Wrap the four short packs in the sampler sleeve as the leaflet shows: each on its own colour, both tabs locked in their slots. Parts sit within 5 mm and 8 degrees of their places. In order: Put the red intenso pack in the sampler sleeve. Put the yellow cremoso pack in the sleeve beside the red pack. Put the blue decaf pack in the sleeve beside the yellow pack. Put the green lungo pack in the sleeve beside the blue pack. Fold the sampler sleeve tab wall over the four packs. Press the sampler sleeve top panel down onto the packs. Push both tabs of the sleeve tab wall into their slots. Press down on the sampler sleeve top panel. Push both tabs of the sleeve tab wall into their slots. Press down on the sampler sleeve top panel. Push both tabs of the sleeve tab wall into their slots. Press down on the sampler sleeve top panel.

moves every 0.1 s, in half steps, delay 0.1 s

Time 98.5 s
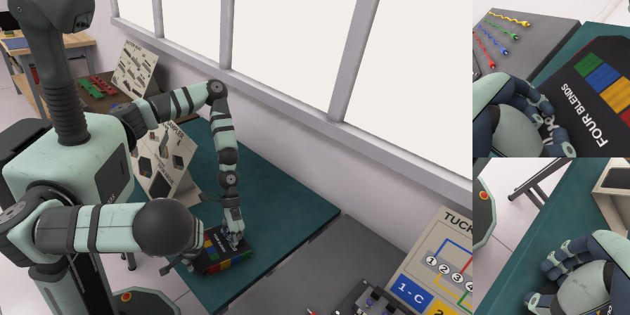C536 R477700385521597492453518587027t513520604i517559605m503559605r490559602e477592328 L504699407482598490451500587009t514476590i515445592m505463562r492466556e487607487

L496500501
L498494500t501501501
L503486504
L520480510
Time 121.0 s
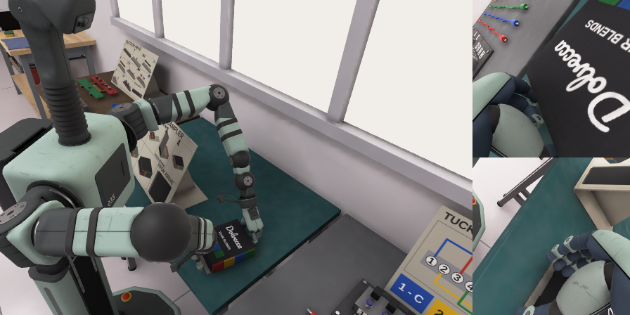C536 R482700387515598492453515587058t513504604i518575606m503574605r490575602e477593328 L521707417491599495451500587010t515476591i515445592m505463562r492466556e489610486

R513530495489502498500 L493498497
R510518500
R506506501
hold
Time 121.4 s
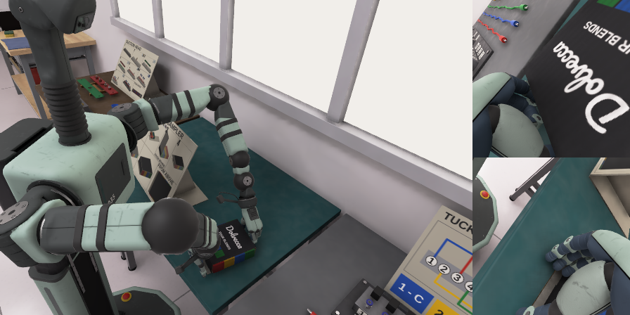C536 R485703387516598489454518587058t513504604i518575606m503574605r490575602e479595331 L521707416491599495451500587010t515476591i515445592m505463562r492466556e489610486

hold
Lt499500500
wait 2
R500498500
hold
R500496500 Lt501500500
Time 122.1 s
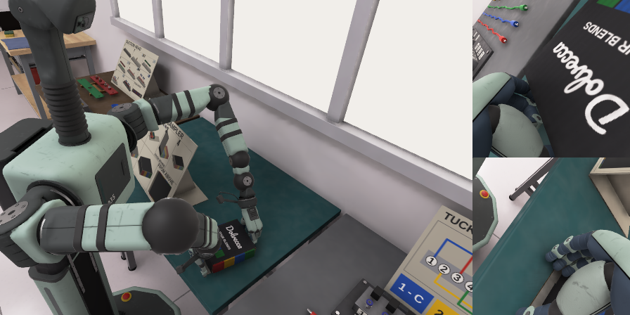C536 R485703387516598489454518587058t513504604i518575606m503574605r490575602e479595331 L521707416491599495451500587010t514476591i515445592m505463562r492466556e489610486

R500494500
R500492500
R500492500
Rr499500501
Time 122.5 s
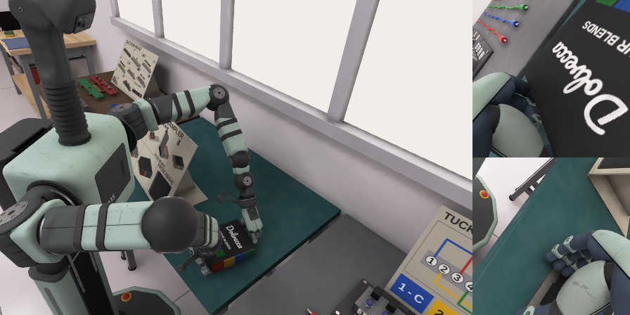C536 R485702387516598489454518587058t513504604i518575606m503574605r490575602e479595331 L521707416491599495451500587010t514476591i515445592m505463562r492466556e489610486

hold
Rr498500500
R498498498500500500500r498500500
hold
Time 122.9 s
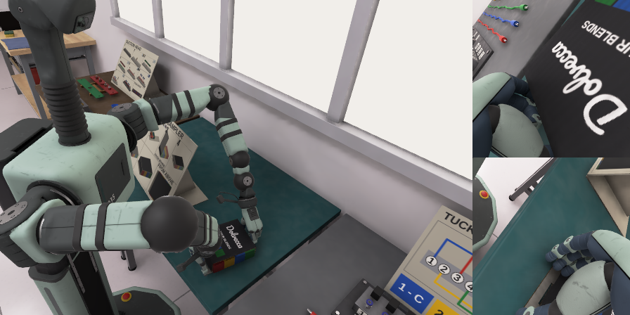C536 R485701387516598489454518587058t513504604i518575606m503574605r490575602e479594331 L521707416491599495451500587010t514476591i515445592m505463562r492466556e489610486

hold
R496500499
R493500495e500504492
R491500494e500506490
R491498494 Li500501499
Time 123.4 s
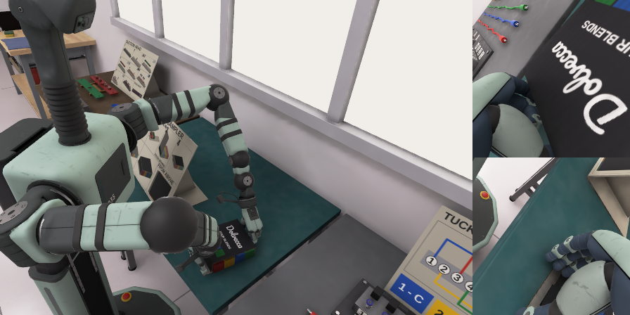C536 R484701387516598489454518587058t513504604i518575606m503574605r489575602e478595330 L521707416491599495451500587010t514476591i515445592m505463562r492466556e489610486

hold
R496498499
L500500500
Rr500500499
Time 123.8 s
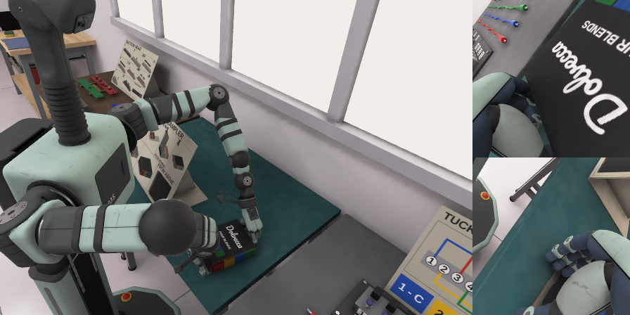C536 R484701386516598489454518587058t513504604i518575606m503574605r489575602e478594330 L521707416491599495451500587009t514476591i515445591m505464562r492466556e489610485

R498500498 Li500500501
L498498498
hold
hold
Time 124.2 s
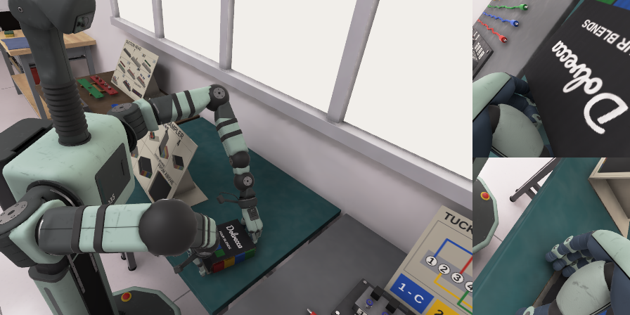C536 R484701386516598489454518587058t513504604i518575606m503574605r489575601e478595330 L521707416491599495451500587009t515476591i515445592m505464562r492466556e489610485

L500494500498500502500
Rr500500501 L502492502495500507500
L502486502496500509500
L500482500495500507500
L498480498497500505500
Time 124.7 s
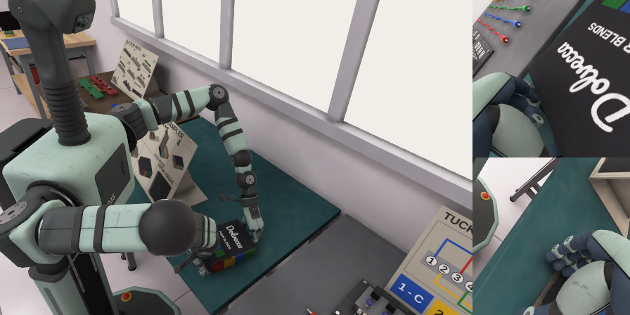C536 R484701386516598489454518587058t513504604i518575606m503574605r490575602e478595330 L522705417486599493451500587009t515476591i515445592m505464562r492466556e488610486

R498498498 L495486497
R496496499 L493492495
R496492499
R498488498 L493498497
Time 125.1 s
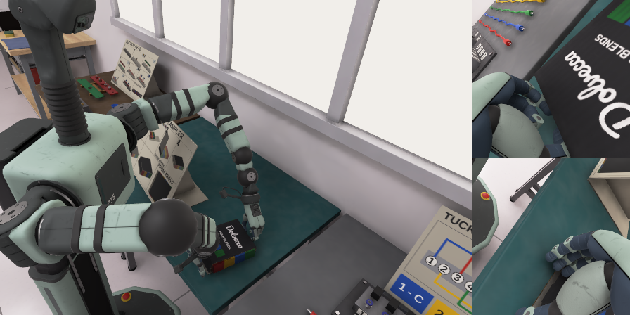C536 R483701386516598488454518587058t513504604i518575606m503574605r490575602e478594330 L521703416485598491451500587010t514476591i515445592m505464562r492466556e488609487

R497484496
R495482497
R496482499
R498486498r499500499
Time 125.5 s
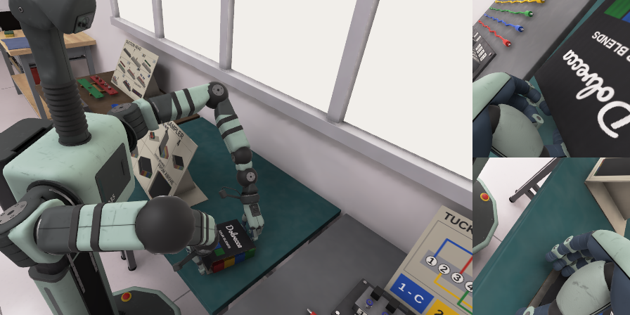C536 R483698386516598489454518587058t513504604i518575606m503574605r490575602e477591329 L521703416485598491451500587009t514476591i515445592m505464562r492466556e488609487

hold
R500504500
R500512500
R500516500
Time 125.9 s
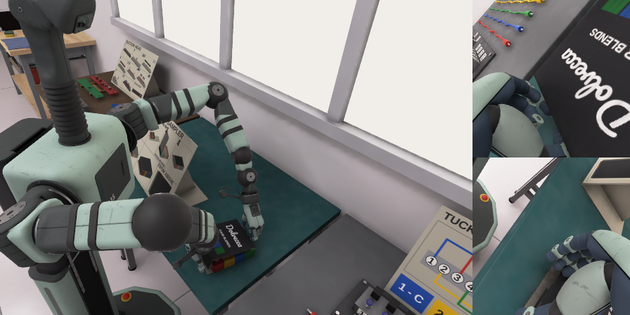C536 R483698386516598489454518587058t513504604i518575606m503574605r490575601e477592329 L521703416485598491451500587009t514476591i515445592m505464562r492466556e488609487

R500516500
R502512500r499501501
R502510500
Rr499500501
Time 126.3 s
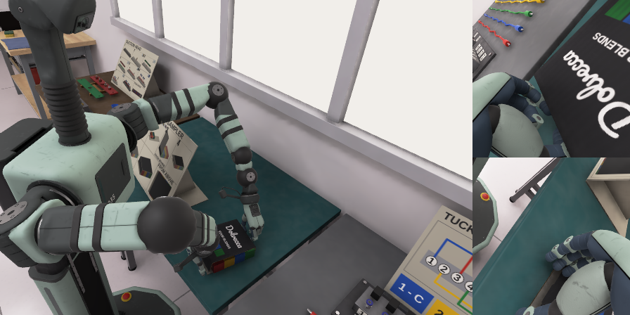C536 R484700386516598488454518587058t513504604i518575606m503574605r489576602e478594330 L521703416485598491451500587009t514476591i515445592m505464562r492466556e488609487

Lt501500499
hold
hold
R500502500
R500504500 Lt501499500
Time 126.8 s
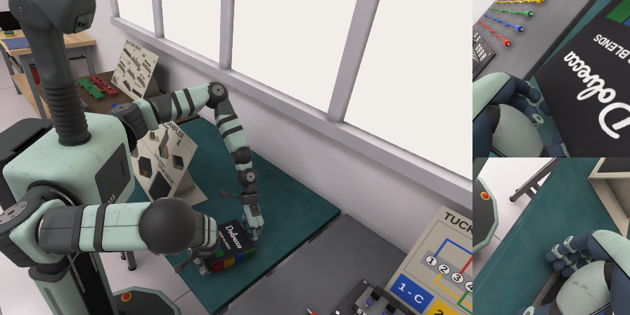C536 R484701386516598489454518587058t513504604i518575606m503574605r489575603e478594330 L521703416485598491451500587010t514476590i515445592m505464562r492466556e488609487

R500506500
R500504500
R500504500r500500499
R502504500
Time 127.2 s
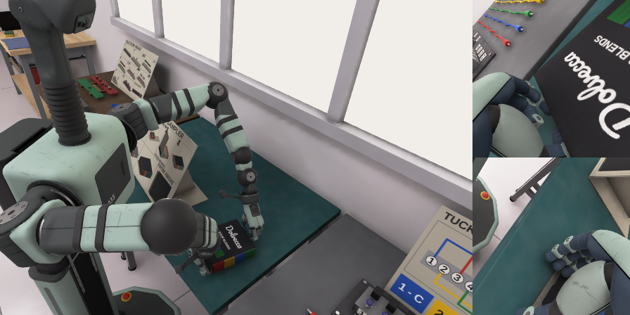C536 R484702387516598489454518587058t513504604i518575606m503574605r489575602e479595330 L521703416485598491451500587009t514476590i515445592m505464562r492466556e488609487

R502504500
hold
R500502500 Lt502500501
hold
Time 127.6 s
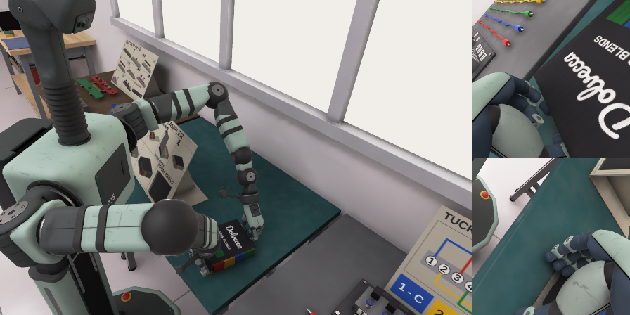C536 R485703387516598489454517587058t513504604i518575606m503574605r490575601e479596331 L521703416485598491451500587009t514476590i515445592m505464562r492466556e488609487

Rr498501501
hold
hold
R500500500
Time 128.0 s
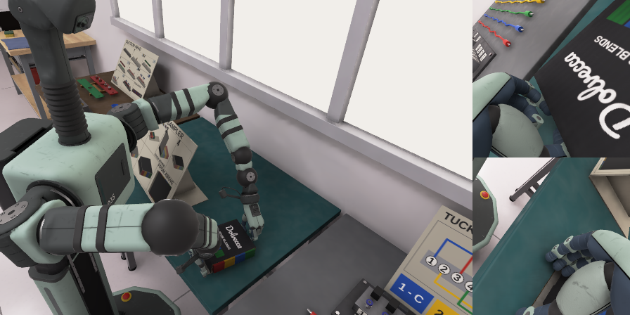C536 R485703387516598489454517587058t513504604i518575606m503574605r490575602e479596331 L521703416485598491451500587009t514476591i515445592m505464562r492466556e488609487

R502500500 Lt502499500
hold
R502500500r498501500
hold
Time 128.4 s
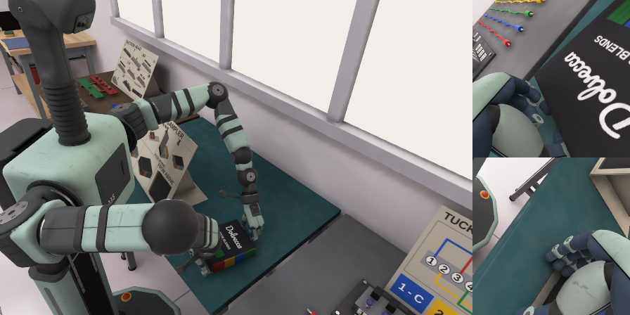C536 R485703387516598489454518587058t513504604i518575606m503574605r490575602e479596331 L521703416485598491451500587009t515476591i515445592m505464562r492466556e488609487

Lt502500499
R498498500
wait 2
R496498499
R493498497
R491498496
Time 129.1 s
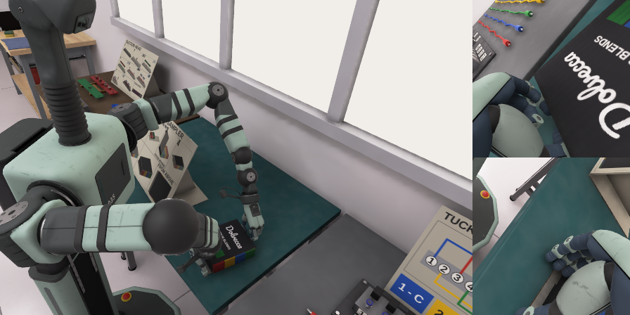C536 R485703387516598488454518587058t513504604i518575606m503574605r489575602e479596331 L521703416485598491451500587009t515476590i515445592m505464562r492466556e488609487

R489498494r499500500 Lt501500500
hold
hold
Rr501500500
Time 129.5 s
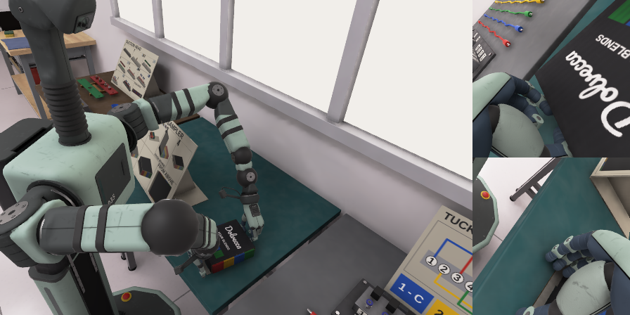C536 R484703386516598489454518587058t513504604i518575606m503574605r488576602e479595330 L521703416485598491451500587009t516476590i515445592m505464562r492466556e488609487

hold
Lt500500501
R500500498 Lt499500501
R502498500 Lt499500500
R502496502
R500494502
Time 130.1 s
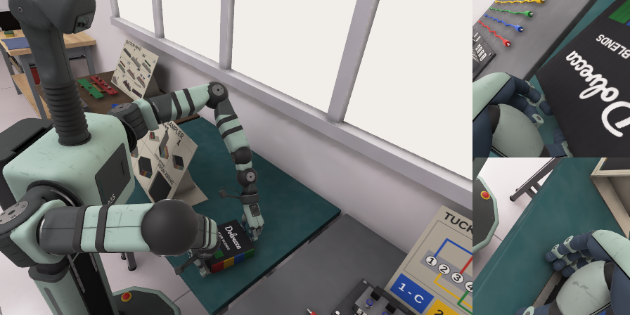C536 R484703387516598489454518587058t513504604i518575606m503574605r489576602e479595331 L521703416485598491451500587009t515476591i515445592m505464562r492466556e488609487

R500494500
R500494500
Rr500499500
hold
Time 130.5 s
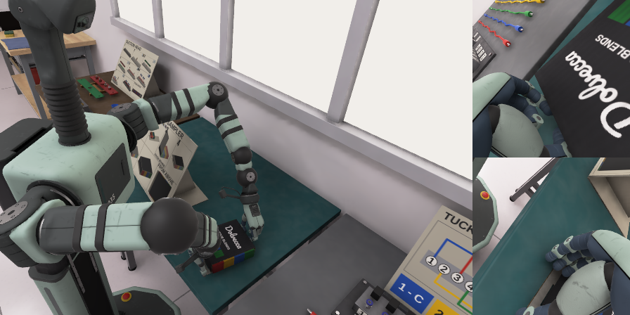C536 R484702387516598488454518587058t513504604i518575606m503574605r490575602e479595331 L521703416485598491451500587009t514476590i515445592m505464562r492466556e488609487

hold
hold
R498494498
R495492497 L495498497
R495486497
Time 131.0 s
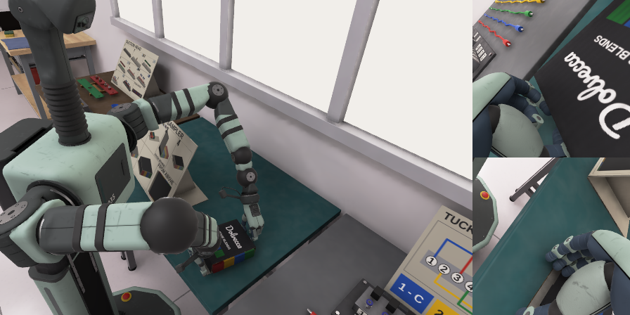C536 R484701387516598489454518587058t513504604i518575606m503574605r490575602e478594330 L521703416485598491451500587009t514476590i515445592m505464562r492466556e488609487

R493482495 L495498497
R493480495 L495498497
R493482497
hold
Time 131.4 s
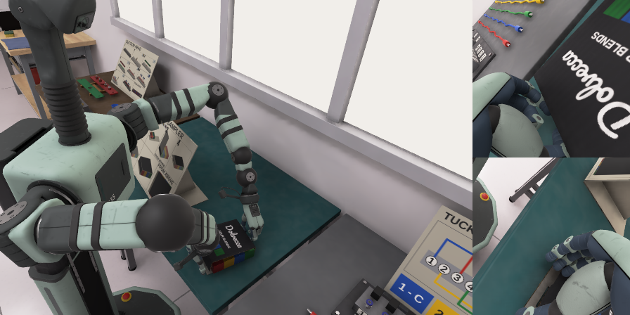C536 R483697386516598489454518587058t513504604i518575606m503574605r490575602e477591329 L520703416485598491451500587009t514476590i515445592m505464562r492466556e488609487

R498500498
R500510500r499501500 Lt502500501
R502514500
R502516502
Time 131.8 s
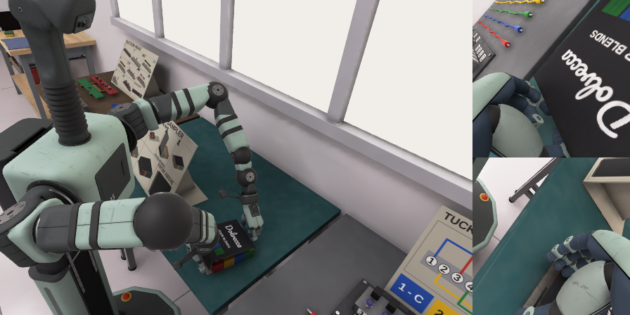C536 R484698386516598488454518587058t513504604i518575606m503574605r490574602e477592330 L520703416485598491451500587010t514476591i515445592m505464562r492466556e488609487

R504514501
R502510502r499501500
R502506500
R500502500
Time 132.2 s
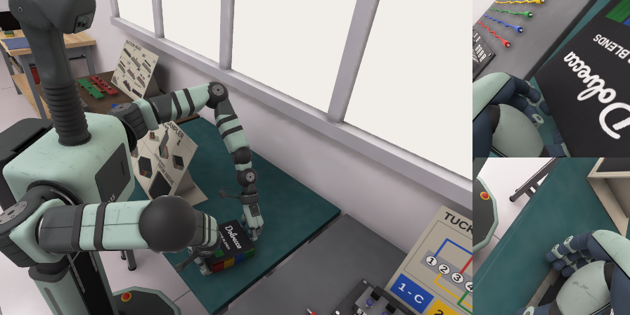C536 R484701387516598488454518587058t513504604i518575606m503574605r490575602e478594331 L520703416485598491451500587010t514477591i515445592m505464562r492466556e488609487

Lt502499500
Lt502499499
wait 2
R500502500
R500504500
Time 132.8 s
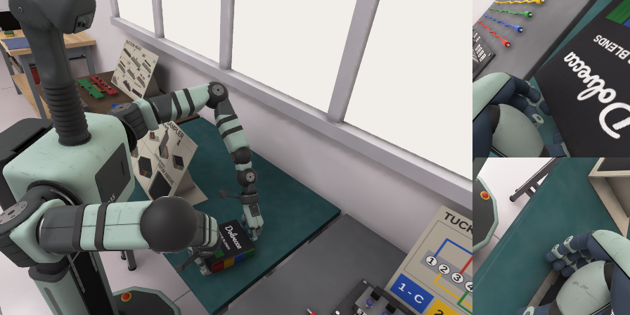C536 R485702387516598489454518587058t513504604i518575606m503574605r490575602e479594331 L520703416485598491451500587009t515476590i515445592m505464562r492466556e488609487

R500504500
R500504500
R498504498 Lt501500500
R498504498
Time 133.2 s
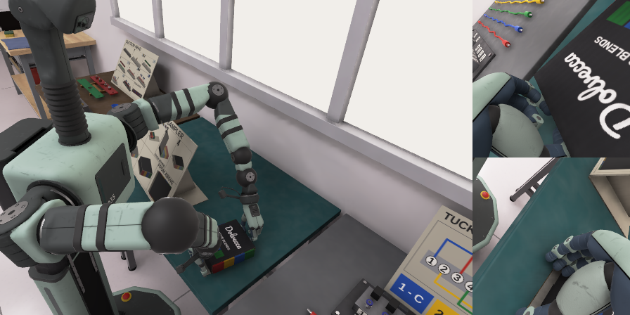C536 R485703387516598489454518587058t513504604i518575606m503574605r490575602e479595331 L520703416485598491451500587009t514476590i515445592m505464562r492466556e488609487

hold
hold
Rr498501500
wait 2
R493500495
R487496494r499501500e499504486
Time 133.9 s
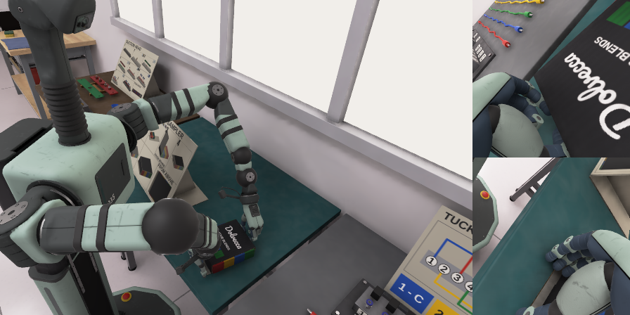C536 R484703386516598489454518587058t513504604i518575606m503574605r488576602e479595331 L520703416484598491451500587009t514476590i515445592m505464562r492466556e488609487

R479484498506502501500e495500474
R474472505514502501500
R476464515518504499500r501499500
R482462522518506499500
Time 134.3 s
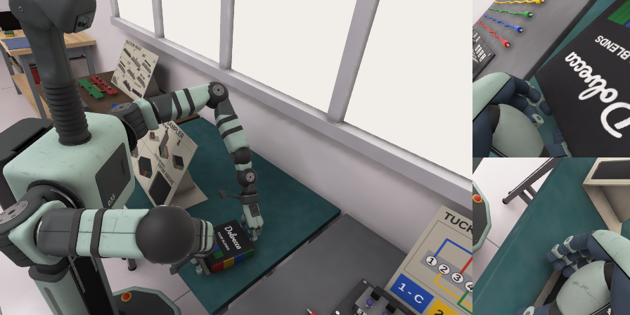C536 R480698388516599496455511589058t513504604i518575606m503574605r488576602e477594325 L520703416484598491451500587010t515476590i515445592m505464562r492466556e488608486

R489464529518508501500
R498468531518506501500
R513482528510504500500
R528494527
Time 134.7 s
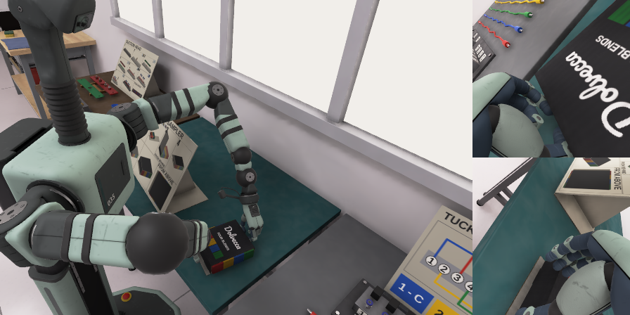C536 R480692394516598507459501591058t513503604i518575606m503574605r489575602e476594322 L520703416485598491451500587009t515476590i515445592m505464562r492466556e488608487

R535504524 Lt499500500
R532506520
R520504510502500500500
hold
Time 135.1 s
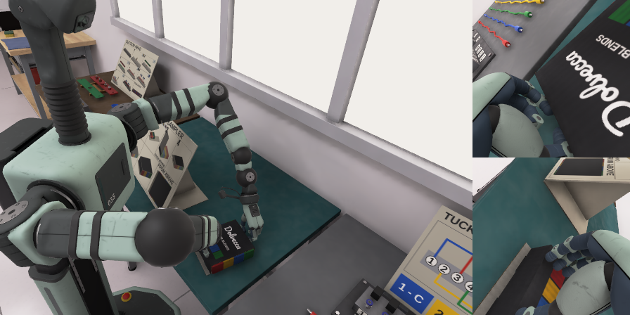C536 R487693399516598507459500591058t513503604i518575606m503574605r489575602e478596326 L520703416485598491451500587009t514476590i515445592m505464562r492466556e488608486

hold
hold
R498504498
R498510498
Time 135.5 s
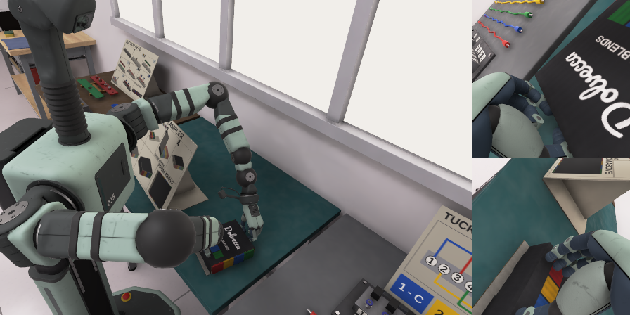C536 R487694399516598507459500591058t513503604i518575606m503574605r489575602e478596326 L520703416485598491451500587009t514476590i515445592m505464562r492466556e488608487

R498512498
R498510498
R498512498
R500516498 L498500498
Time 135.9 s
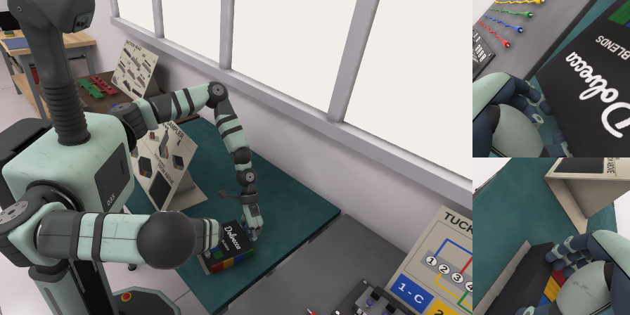C536 R487695399516598508459499591058t513503604i518574605m503574605r489575602e478597326 L520703416485598491451500587009t514476590i515445592m505464562r492466556e488608486

R500518498
R499520496i500501500
Rt500501501
R499522496
Rt500502501 Lt501500500
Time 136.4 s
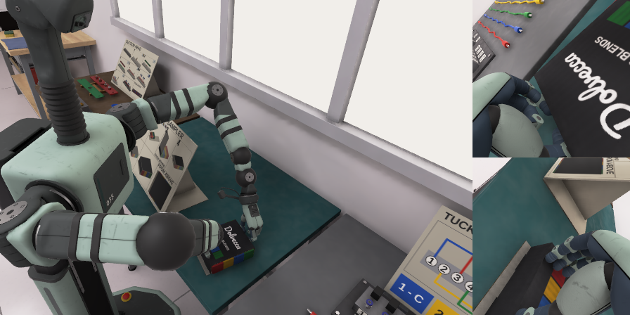C536 R487695399516598509459499591058t512503604i517574605m503574605r489575602e479598326 L520703416485598491451500587009t514476590i515445592m505464562r492466556e488609486

Ri501502500
hold
Ri501503500
R501520496t501503500
R501508496
R497496494 Lt501500501
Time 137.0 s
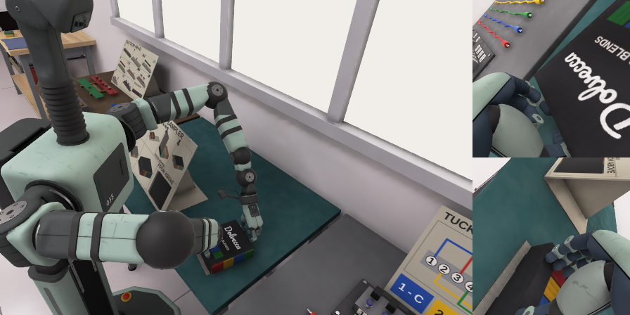C536 R487695399516598508459499591058t513504605i518574605m503574605r489575602e478597326 L520703416485598492451500587009t514476590i515445592m505464562r492466556e488609486

R486488488498498500500
R474484479496496501500t499500500
R467488467494494499500t500499500i500499500 Lt499500500
R468498461492492500500
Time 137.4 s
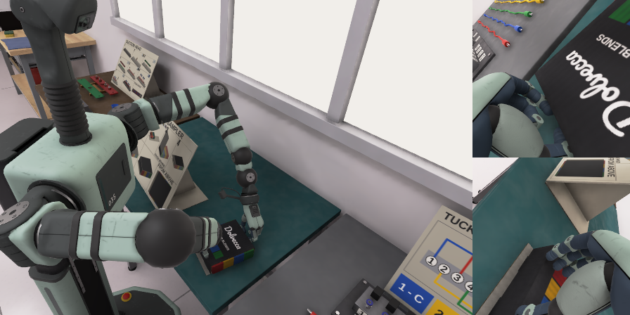C536 R483693395515599505457502590057t513505605i518576605m503574605r489575602e477593324 L520703416485598491451500587009t515476591i515445592m505464562r492466556e488608487

R478510461490492500500i500498500
R487522466486494501500t500499500 Lt500500499
R497532474484498499500e509512515
R506538478482500499500
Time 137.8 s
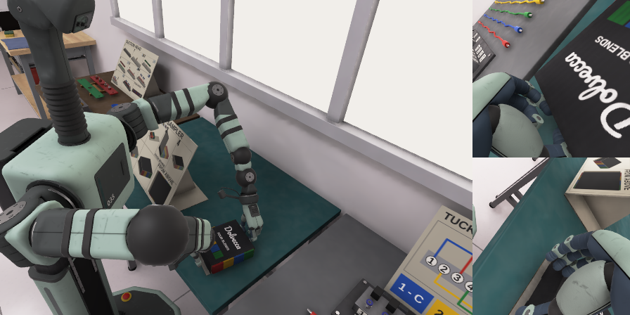C536 R480696388515599498453509588057t513505605i518575605m503574605r489575602e477593325 L520703416485598491451500587009t514476591i515445592m505464562r492466556e488608486

R512534488486500499500
R513528495490500500500
R513516502
R509506504
